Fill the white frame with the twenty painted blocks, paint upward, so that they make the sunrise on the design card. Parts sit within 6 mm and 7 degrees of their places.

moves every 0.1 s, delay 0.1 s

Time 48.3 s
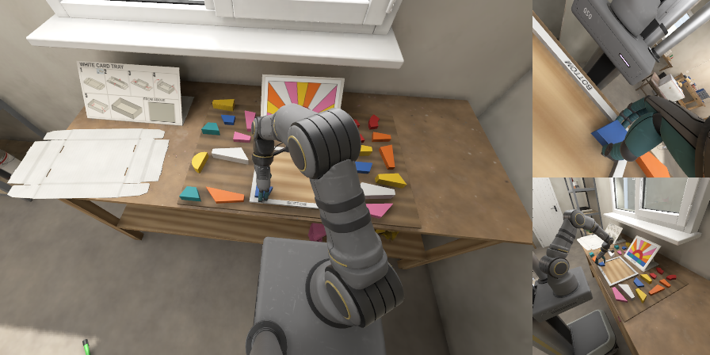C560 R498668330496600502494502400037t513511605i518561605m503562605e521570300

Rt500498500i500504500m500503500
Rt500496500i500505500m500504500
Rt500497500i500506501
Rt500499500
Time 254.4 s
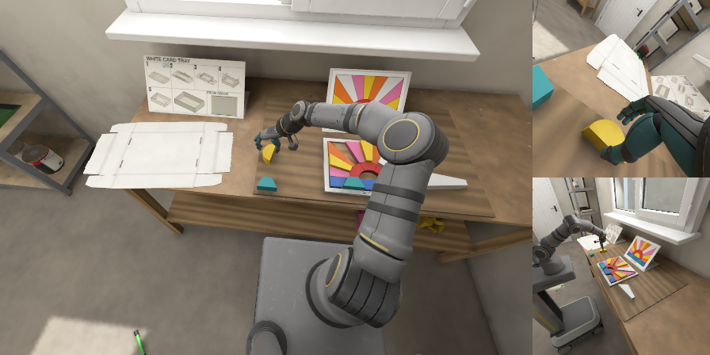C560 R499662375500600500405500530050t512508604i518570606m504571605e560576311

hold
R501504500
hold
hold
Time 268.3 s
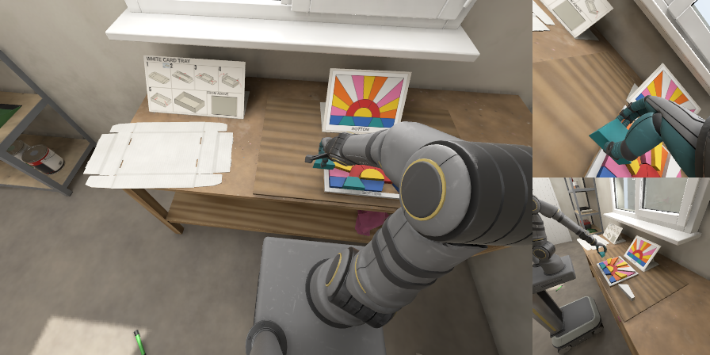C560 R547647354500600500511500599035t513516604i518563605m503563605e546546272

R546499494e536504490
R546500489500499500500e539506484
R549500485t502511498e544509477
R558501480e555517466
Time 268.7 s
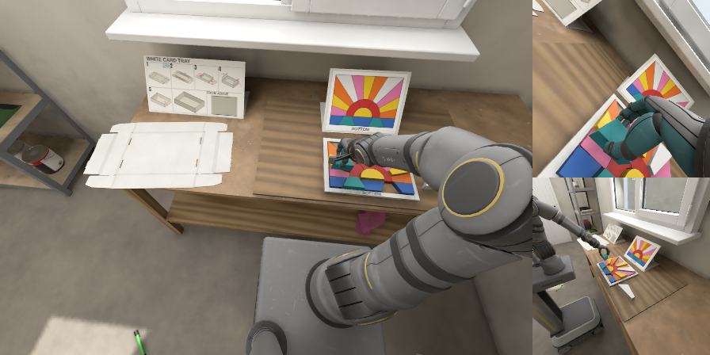C560 R562647352500600500510500599035t513516604i518563605m503563605e559547268

R567502475e566529453
R573503472e572543441
R573504471e566555437
R565507474500501499500e552558444
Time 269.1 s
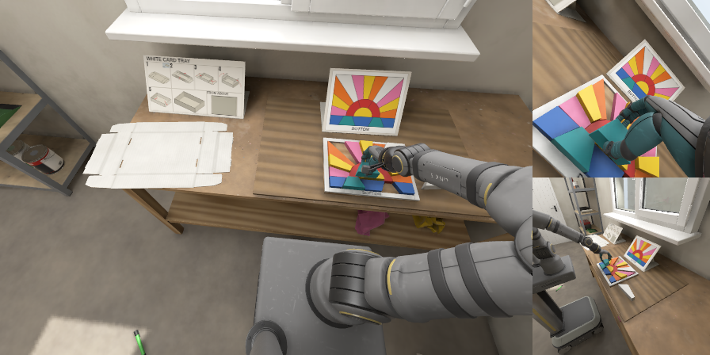C560 R583648344500600500510500600034t514515604i518563605m503563605e582560250

R551510479e536553457
R533512486e521538475
R518512493e512523488
R507509498500501500500e505510497
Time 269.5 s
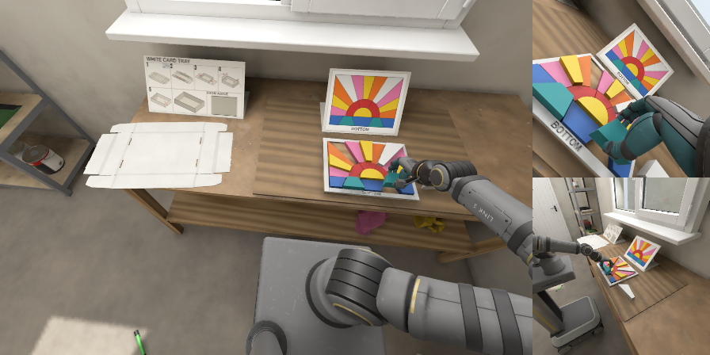C560 R600651337500600500510500599034t514515604i518563605m503563605e591575239

hold
Rt499511498m500496499
hold
hold
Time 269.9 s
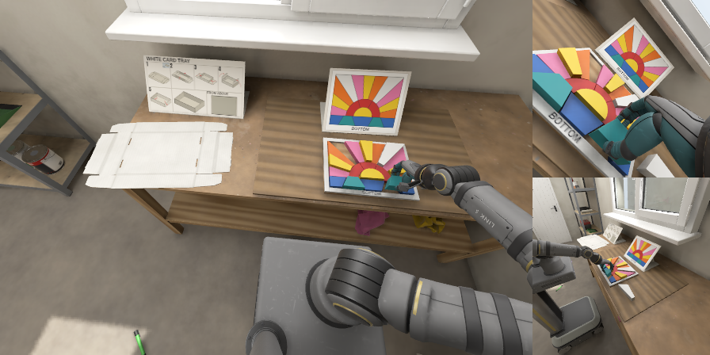C560 R601653337500600500511500599034t513515604i518563605m503563605e592576239

hold
hold
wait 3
R500501500499499500500
R500503501
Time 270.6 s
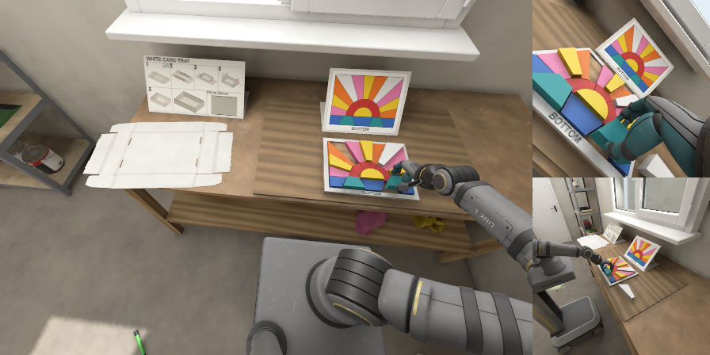C560 R601653337500600500511500599034t513516604i518563605m503563605e592576239

R500505501499499500500
R500506501
R500506500
R500506500
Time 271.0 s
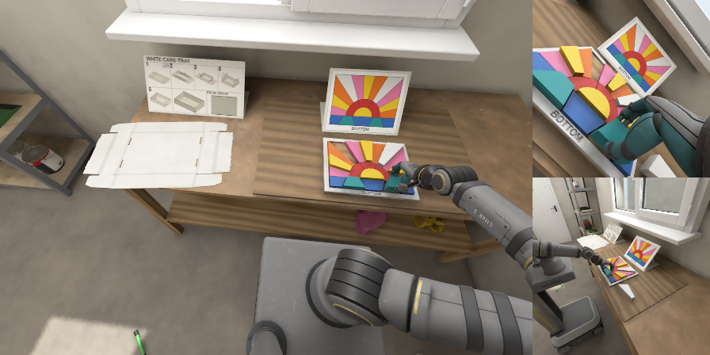C560 R601655337500600499510501599034t513516604i518563605m503563605e592576239

R500506500
R500506501
R500506502
R500505503
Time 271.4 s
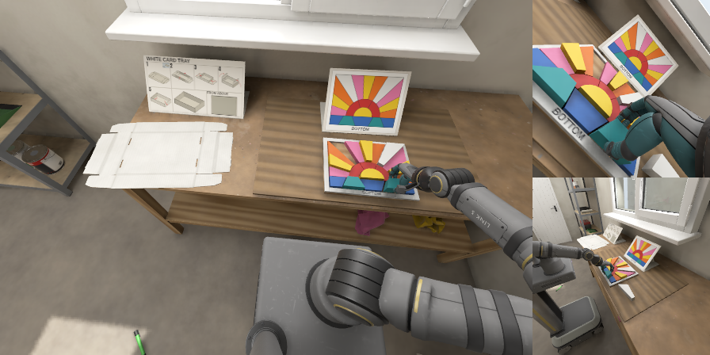C560 R601657337500600499510501599034t513516604i518563605m503563605e593577240

R501505504
R501504504t501511498
R501505504
R500505502
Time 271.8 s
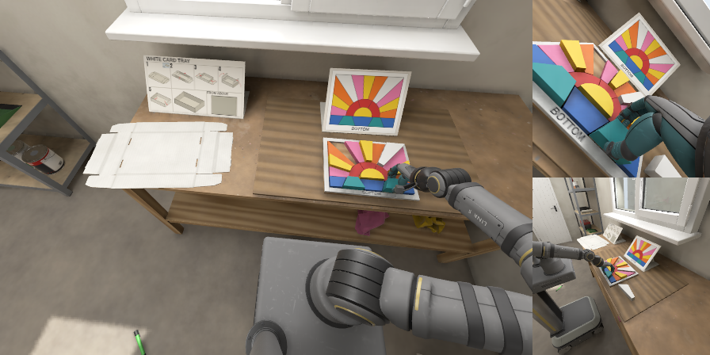C560 R601659338500600499510501600034t513515604i518563605m503563605e594577242

R499506501
R499506499
R499505500
R500504500
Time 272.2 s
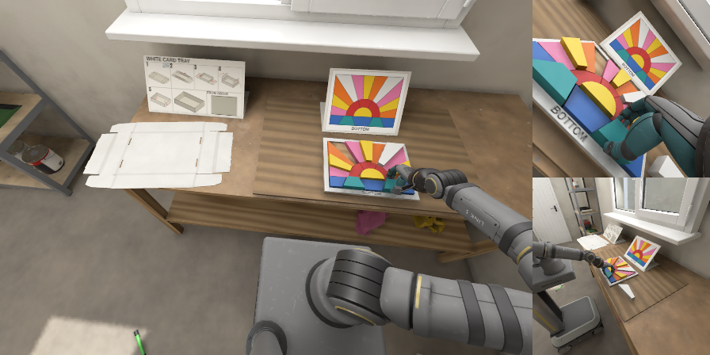C560 R601661338500600500510500599034t513516604i518563605m503563605e594577243

R500503500
hold
hold
Ri499492498
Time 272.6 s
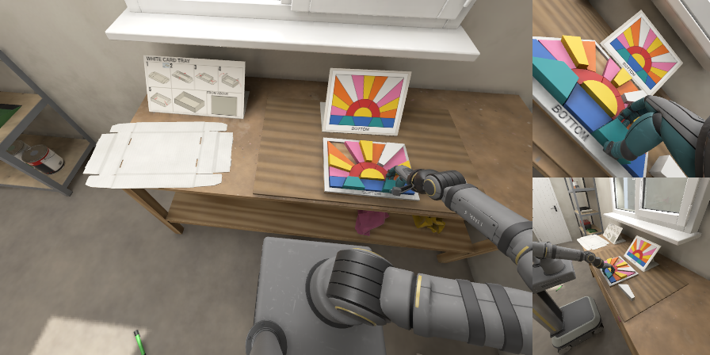C560 R601661338500600500510500599034t513516604i518563605m503563605e594577243

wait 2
Rt500507499i500495499m500497499
Rt500502500i500499500m500499500
Rt500499500i500501500m500501500
Rt500498500i500501500m500501500
Rt500498500i500502500m500502500
Rt500497500i500502500m500503500
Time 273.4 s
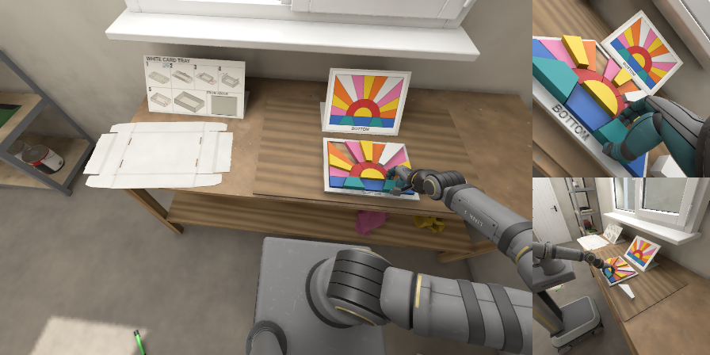C560 R601661338500600499510501599038t513514604i518565605m503565605e594577243

Rt500497500i500503500m500503500
hold
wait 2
R500497501
R501488501
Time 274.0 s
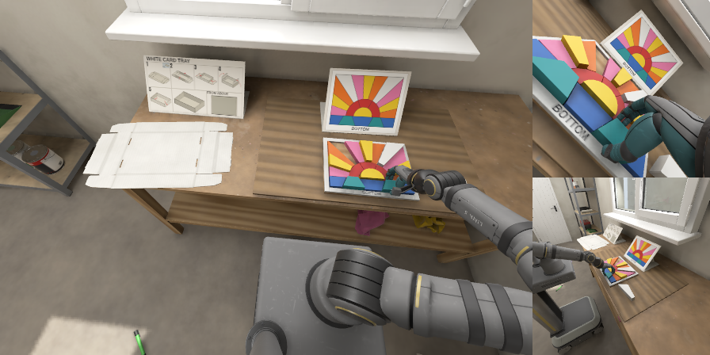C560 R601661338500600499510501599044t513511604i518568605m503568605e594577243

R504476501500504500500
R514462501500513500500
R525452501500524500500
R537447502500535500500
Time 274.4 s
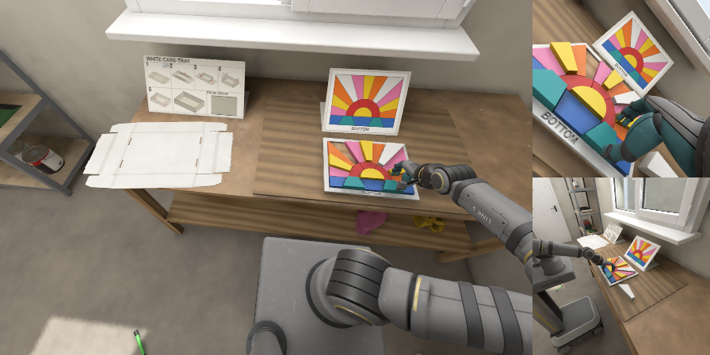C560 R605650338500600499522501597044t513511604i518568605m503568605e590572241

R542448503500541500500
R541455503501540500500
R534466503501534499500
R524482502501523499500
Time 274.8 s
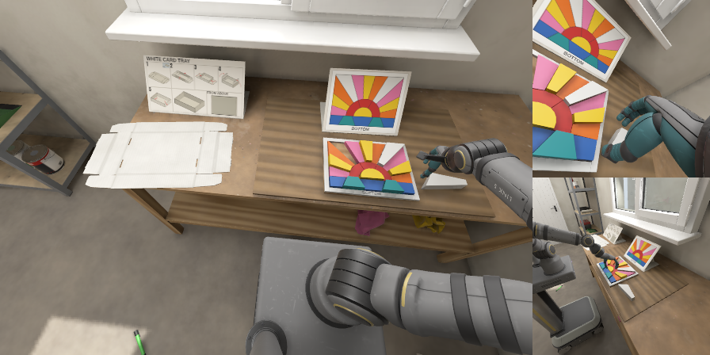C560 R620634339500600500566500575044t513511604i518568605m503568605e581560247

R514495502500513499500
R507501501500506500500
hold
hold
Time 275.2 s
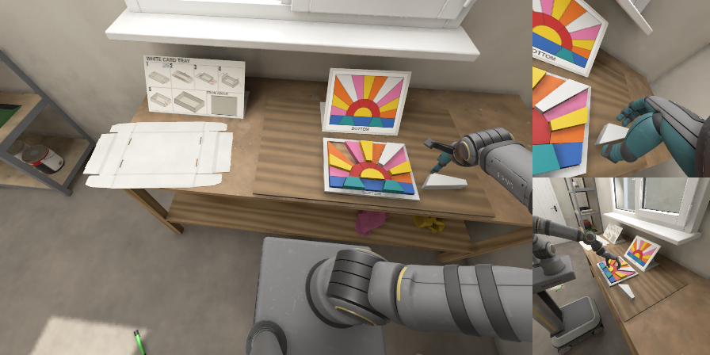C560 R622633339500600500572500570044t513511604i518568605m503568605e580558250

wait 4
R499501501
hold
hold
R500500500
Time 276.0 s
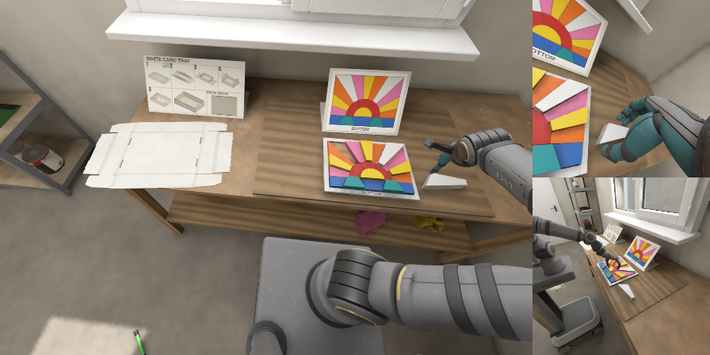C560 R622634339500600500572500570044t513511604i518568605m503568605e579558250

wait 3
R501501502
R502505503500501499500
R504510506500502497500e498496513
R506514508501502496500e496494519
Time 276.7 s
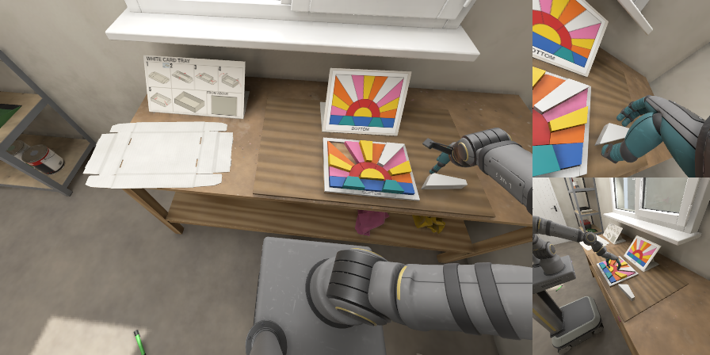C560 R623635340501600500572499569044t513511604i518568605m503568605e580558252

R507517511502502494500e495494523
R507518513503501494500e495495526
R507518514504500493500e493495529
R505516514504498494500e489494531
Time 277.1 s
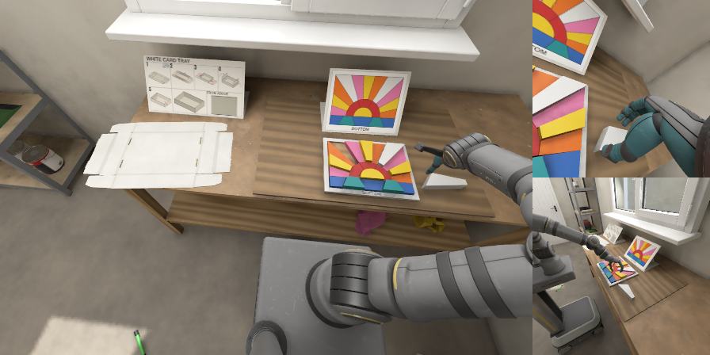C560 R625641344508600503573492568044t513511604i518568605m503568605e578557260

R503513514504497494500e485493532
R501509513504495496500e481492531
R498504511504494497500e478492529
R496499508503493499500e475491525
